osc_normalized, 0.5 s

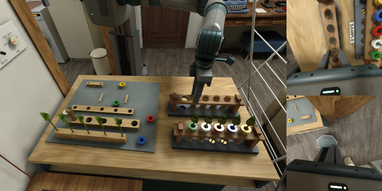R 373 -141 1260, 0 0 -100, 0 -100 0, 2. L 470 720 976, 0 0 -100, 94 35 0, 36. Base. Camera 998 744 1485, -62 -33 -71, -43 90 -5

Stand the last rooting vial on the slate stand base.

[0.000, 0.000, 0.000, 0.000, 0.000, 0.000, 0.91, 0.116, -0.196, 0.233, 0.000, 0.000, 0.000, 0.44, 0.000, 0.000, 0.000]
